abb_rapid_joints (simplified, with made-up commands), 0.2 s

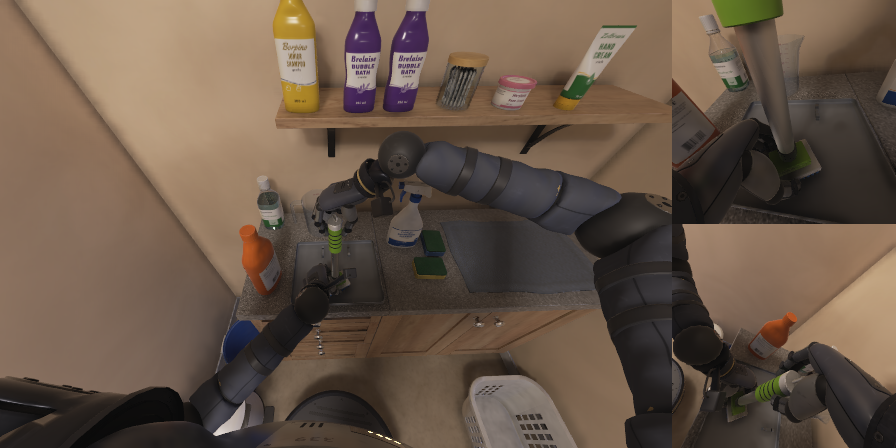R joints 87 24 -83 102 94 -59 -10, 459 61 1142, 1 1 -100, 7 100 1, 24, tips 15 27 124, 24 65 125, 6 66 125, -10 40 60, -21 40 55. L joints -1 12 -37 116 -22 -75 85, 457 67 897, 27 -37 -89, -81 -59 0, 49, tips 16 -14 124, 21 -78 125, 4 -78 126, -12 -77 122, -28 -89 109. Torso joints 815. Base. Head 8 47. Camera 128 10 1525, 67 10 -74, 14 -99 0
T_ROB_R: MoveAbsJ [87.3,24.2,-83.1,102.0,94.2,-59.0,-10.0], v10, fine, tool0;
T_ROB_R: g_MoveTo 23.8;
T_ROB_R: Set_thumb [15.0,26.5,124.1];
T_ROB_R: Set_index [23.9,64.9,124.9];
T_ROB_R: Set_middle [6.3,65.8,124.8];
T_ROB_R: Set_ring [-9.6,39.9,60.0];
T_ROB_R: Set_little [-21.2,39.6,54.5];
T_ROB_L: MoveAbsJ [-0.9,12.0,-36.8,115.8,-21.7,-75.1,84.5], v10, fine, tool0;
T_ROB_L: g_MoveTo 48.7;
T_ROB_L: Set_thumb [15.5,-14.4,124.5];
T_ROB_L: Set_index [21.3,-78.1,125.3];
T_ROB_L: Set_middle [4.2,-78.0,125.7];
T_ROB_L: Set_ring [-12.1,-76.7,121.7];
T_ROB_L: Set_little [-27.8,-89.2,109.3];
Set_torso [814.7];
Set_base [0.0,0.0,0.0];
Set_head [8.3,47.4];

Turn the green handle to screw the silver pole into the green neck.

T_ROB_R: MoveAbsJ [90.1,25.0,-85.6,109.5,77.5,-58.8,23.4], v150, fine, tool0;
T_ROB_R: g_MoveTo 8.6;
T_ROB_R: Set_thumb [18.1,56.4,113.1];
T_ROB_R: Set_index [21.7,50.2,120.1];
T_ROB_R: Set_middle [5.4,50.9,118.9];
T_ROB_R: Set_ring [-9.6,40.8,57.0];
T_ROB_R: Set_little [-21.1,40.6,53.2];
T_ROB_L: MoveAbsJ [-0.6,11.8,-36.7,116.5,-21.4,-76.0,84.1], v20, fine, tool0;
T_ROB_L: g_MoveTo 33.7;
T_ROB_L: Set_thumb [17.0,-50.4,114.5];
T_ROB_L: Set_index [20.1,-56.7,120.5];
T_ROB_L: Set_middle [4.7,-64.9,122.4];
T_ROB_L: Set_ring [-12.1,-73.0,121.3];
T_ROB_L: Set_little [-27.8,-89.1,109.4];
Set_torso [809.2];
